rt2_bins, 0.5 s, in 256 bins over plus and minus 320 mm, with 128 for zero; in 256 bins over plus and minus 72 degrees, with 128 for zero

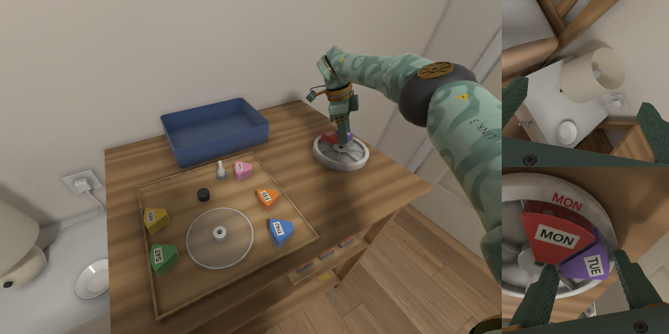R 593 -536 845, -30 -25 -92, 65 -76 0, 56. L 400 459 1166, 70 29 -66, 65 -63 42, 110. Base. Head -25 43. Camera 213 -35 1223, 66 -31 -68, -42 -91 0

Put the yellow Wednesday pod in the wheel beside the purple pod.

0 127 154 142 135 110 152 125 128 128 128 128 128 128 0 128 128 128 128 128
